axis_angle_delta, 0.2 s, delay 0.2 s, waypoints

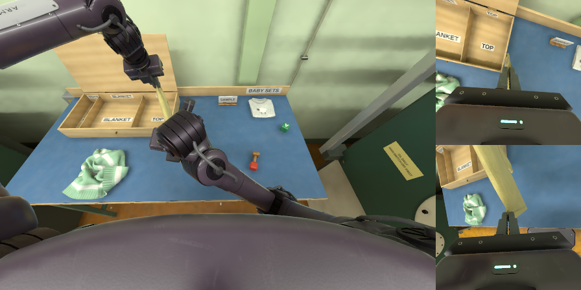R 357 137 286, 39 35 -85, 1 -93 -38, 3. L 635 244 311, 40 1 -92, 17 -98 7, 4. Base. Head 0 57. Camera 125 2 665, 54 0 -84, 0 -100 0

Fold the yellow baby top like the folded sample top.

right position: -0.5 -0.5 -1.5; rotation: -0.84 0.50 0.22 0.9; gripper: 0.1
left position: 0.0 -2.0 -2.0; rotation: -0.38 0.45 -0.80 0.7; gripper: 0.2
base: 0.0 0.1 0.0
